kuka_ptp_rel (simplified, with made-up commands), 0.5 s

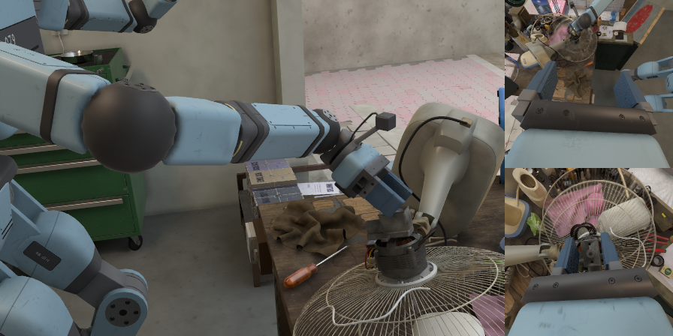R joints 74 36 -97 81 -156 79 96, 765 -342 262, 61 -53 -59, -59 -80 11, 38. L joints 68 51 -41 106 117 -70 137, 573 218 640, 12 -88 -46, -98 -3 -19, 94. Torso joints 390. Camera 472 -1092 661, 8 92 -38, 99 -11 -8

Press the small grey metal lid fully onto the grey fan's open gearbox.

R: PTP_REL {A1 0.71, A2 0.44, A3 0.48, A4 1.81, A5 0.41, A6 1.60, A7 -0.36}
R: GRIP(42.7)
L: PTP_REL {A1 -0.06, A2 0.07, A3 0.04, A4 0.07, A5 0.03, A6 0.03, A7 -0.03}
